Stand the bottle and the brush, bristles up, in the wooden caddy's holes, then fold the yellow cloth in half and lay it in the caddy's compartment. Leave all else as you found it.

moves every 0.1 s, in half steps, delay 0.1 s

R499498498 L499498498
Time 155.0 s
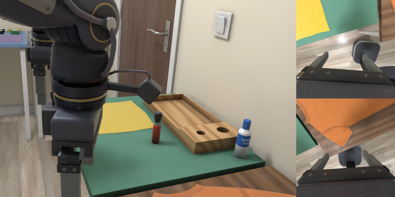C521 R481568339500600500503500400110e439478282 L443570431500600500503500400110e385466404

B500503501
B498512502
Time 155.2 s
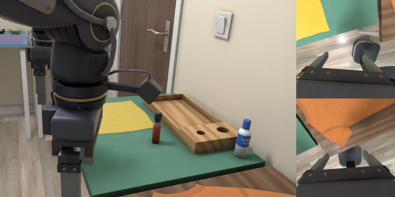C521 R482568339500600500503500400110e439478282 L443570431500600500503500400110e385466404

R497500500 B497523504
B495535507
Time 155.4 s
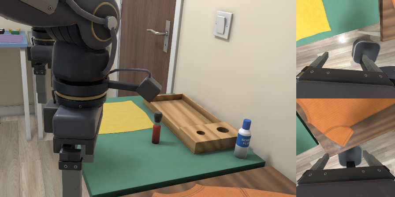C521 R481568342500600500504500400110e439478284 L442570433500600500504500400110e384466406

B494545509
B492554510
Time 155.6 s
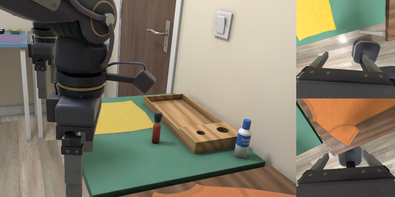C521 R479568352500600500505500400110e438478291 L439570442500600500505500400110e383466413

B492559511
B491565513
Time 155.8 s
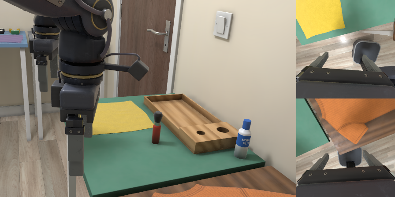C521 R477568365500600500506500400110e436478303 L435570455500600500506500400110e379466424

B491568513
B491566513
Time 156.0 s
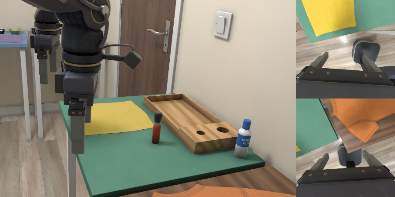C521 R474568381500600500508500400110e435478318 L431570471500600500508500400110e375466438

B491563512
B491560512
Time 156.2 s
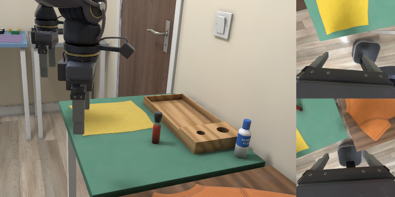C521 R471568394500600500510500400110e432478333 L427570483500600500510500400110e371466452

B492554510
L498498497 B494545509
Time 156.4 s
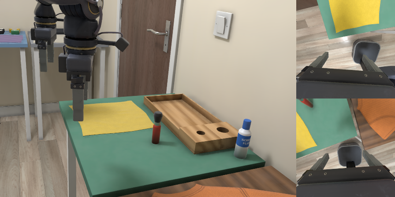C521 R467568411500600500512500401110e430478347 L420570499500600500512500401110e366466465

B496535507
B497525505
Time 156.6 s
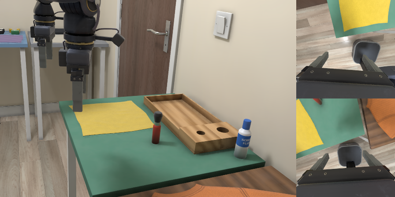C521 R464568421500600500513500401110e428478357 L417570508500600500513500401110e362466474

B498513502
B504507506
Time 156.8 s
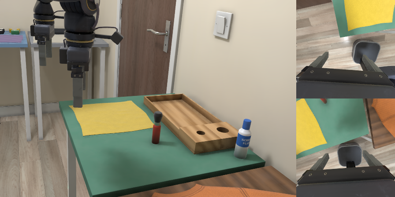C521 R463568426500600500514500401110e427478363 L415570513500600500513500401110e360466480

B514510517
B526520530
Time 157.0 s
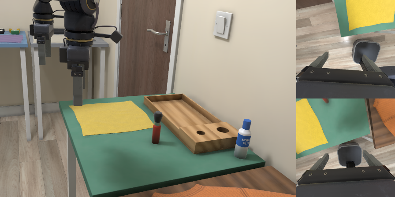C521 R463568428500600500515500401110e427478365 L414570514500600500515500401110e360466481

B535529542
B542535551
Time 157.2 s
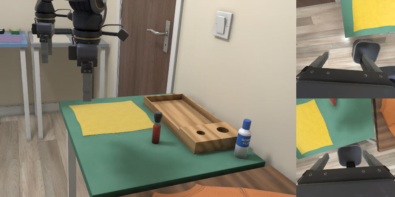C521 R467568439500600500520500402110e433478373 L414570523500600500519500402110e361466486

B544537554
B541534549
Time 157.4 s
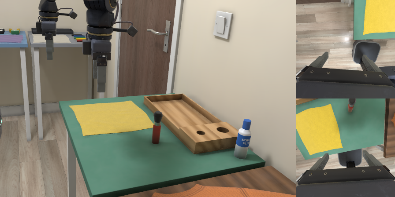C521 R472568458500600500527500404110e442478387 L413570537500600500527500404110e363466495

B535529543
B526522532
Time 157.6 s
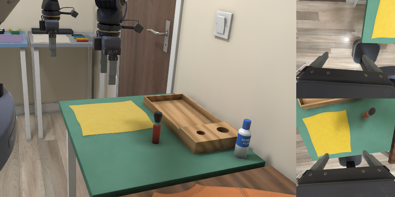C521 R475568474500600500534500406110e451478402 L410571549500600500534500406110e363466504

B515512518
hold
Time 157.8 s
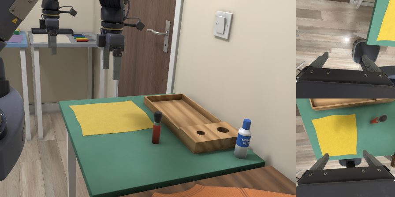C521 R476568484500600500538500408110e456478413 L408570556500600500538500407110e363465509

hold
hold
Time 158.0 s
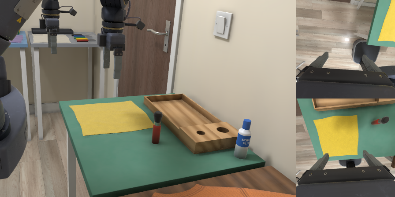C521 R476568484500600500538500408110e457477415 L408570556500600500538500408110e363465510

hold
hold
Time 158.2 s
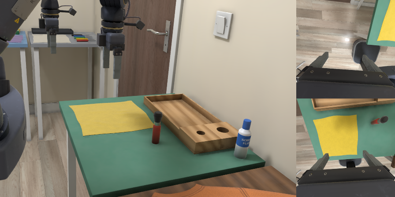C521 R476568483500600500538500408110e457478414 L408570555500600500538500408110e363465510

hold
hold
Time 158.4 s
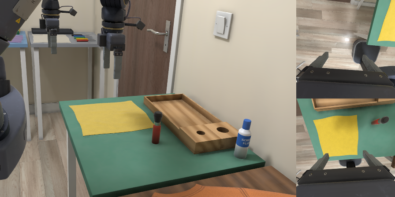C521 R476568484500600500538500408110e457478415 L408570556500600500538500408110e363466511

E497500
E480500
E450500
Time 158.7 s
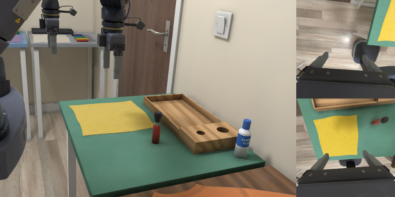C521 R476568484500600500538500408110e457478415 L408570556500600500538500408110e363466511

E416499
E388499
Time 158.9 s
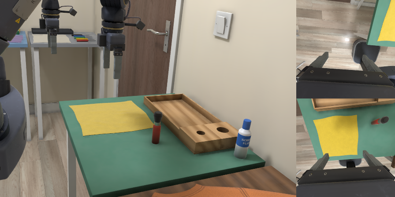C521 R476568484500600500538500408110e457478415 L408570556500600500538500408110e363466511

E373499
E375499
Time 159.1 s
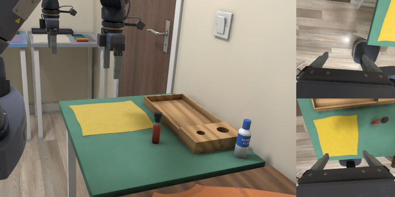C521 R476568484500600500538500408110e457478415 L408570556500600500538500408110e363466511

E393499
E427499
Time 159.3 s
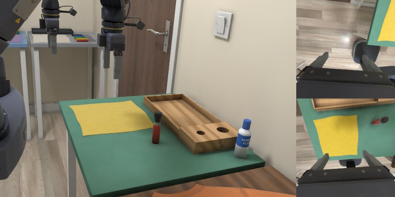C521 R476568484500600500538500408110e457478415 L408570556500600500538500408110e363466511

hold
hold
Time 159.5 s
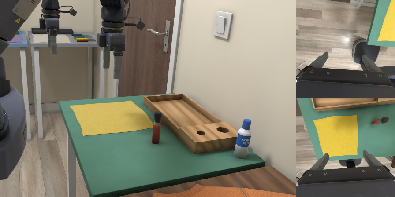C521 R476568484500600500538500408110e457478415 L408570556500600500538500408110e363466511

hold
hold
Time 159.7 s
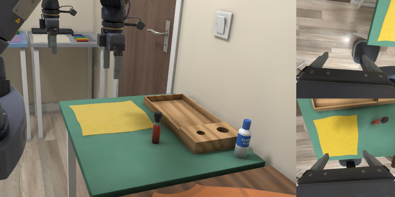C521 R476568484500600500538500408110e457478415 L408570556500600500538500408110e363466511

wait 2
R504500495500500500497
R526502485502498496500
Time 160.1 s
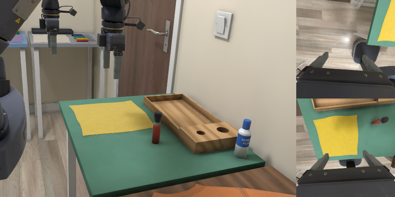C521 R476568484500600500538500408110e457478415 L408570556500600500538500408110e363466511

R553504470506498492492
R576506458507496488500
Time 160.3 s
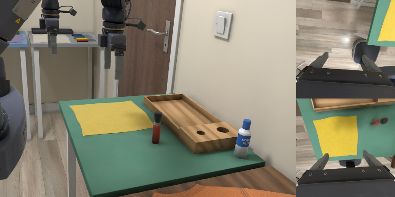C521 R478568483501600500539500408110e457478414 L408570556500600500538500408110e363466511

R589506452507496488495
R595508448506494485500
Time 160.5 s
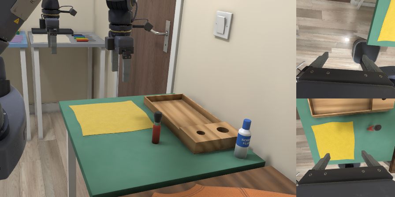C521 R486569479505600503540501408102e458477411 L408570556500600500538500408110e363466511

R594508450508494486496
R595508448508496486500
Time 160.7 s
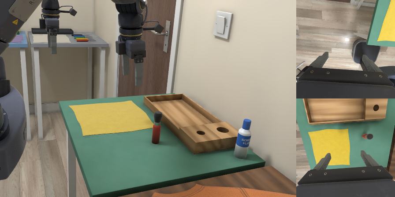C521 R496570474509599505542501409097e460478407 L408570556500600500538500408110e363466511

R594506450508496486495
R597506449506494485500
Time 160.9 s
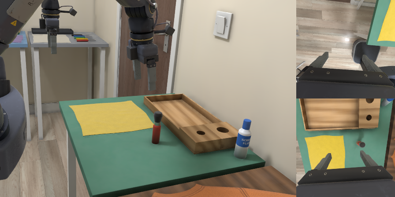C521 R504571470513599508543501410093e463478403 L408570556500600500538500408110e363466511

R594508450506494485495
R595508448509496484500
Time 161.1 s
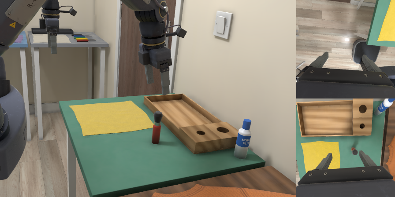C521 R516572464519598511545501411088e465480400 L408570556500600500538500408110e363466511

R592508449509496484495
R594506450508496486500
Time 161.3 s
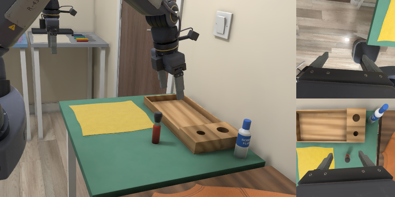C521 R527573459524596514547501412083e467481397 L408570556500600500538500408110e363466511

R593506452508494486495
R593506452506496485500
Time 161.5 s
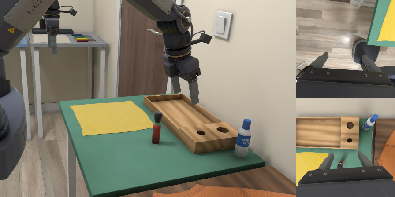C521 R537574453528594517548501413078e470484394 L408570556500600500538500408110e363466510

R591506451506496485496
R593506452508496486500
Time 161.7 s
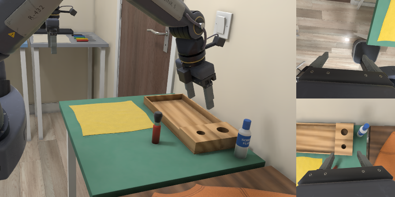C521 R547575448533592520550501413073e473487391 L408570556500600500538500408110e363466510

R591506451508494486497
R576506458507496488500
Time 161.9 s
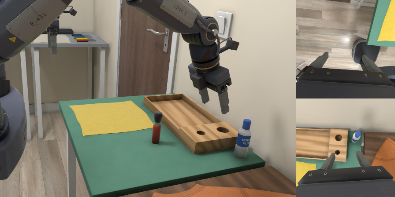C521 R557576444537590523552501414069e477491388 L408570556500600500538500408110e363466510

R556504469505498489500
R530500484
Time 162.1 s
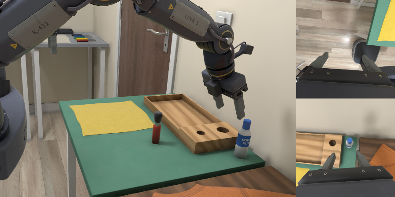C521 R565577439540588526553501415066e480495385 L408570555500600500538500408110e363466510

R509498493
hold
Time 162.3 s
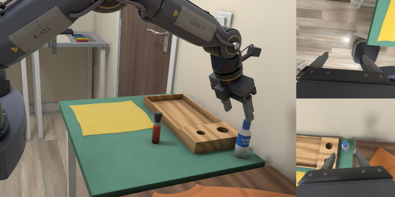C521 R569577437542587527554500416066e482497384 L408570555500600500538500408110e363466510

hold
hold
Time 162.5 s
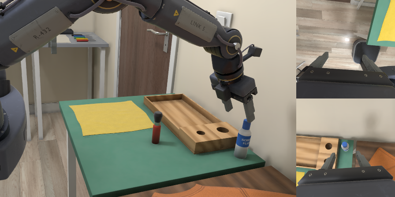C521 R569577437542587527553500415066e482497384 L408570555500600500538500408110e363466510

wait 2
R497496501
hold
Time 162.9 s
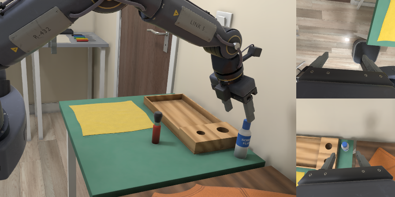C521 R569577437542587526553500415066e481497384 L408570555500600500538500408110e363466510

hold
hold
R508524506
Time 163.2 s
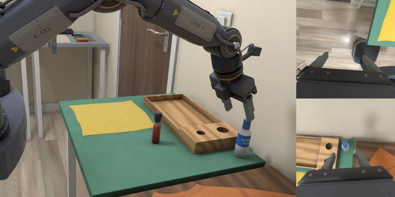C521 R569576437542587526553500415066e481497384 L408570555500600500538500408110e363466510

R521548513
R528568520500498500500e536562517
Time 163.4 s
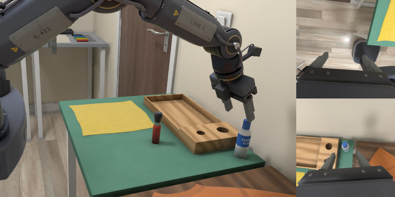C521 R569577437542587527553500415066e482498385 L408570555500600500538500408110e363466510

R530570521
R529570518
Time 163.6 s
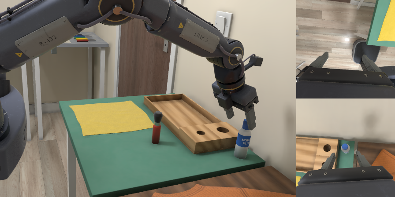C521 R573585440542587527554500416066e486504387 L408570556500600500538500408110e363466510

R525558517
R520546515
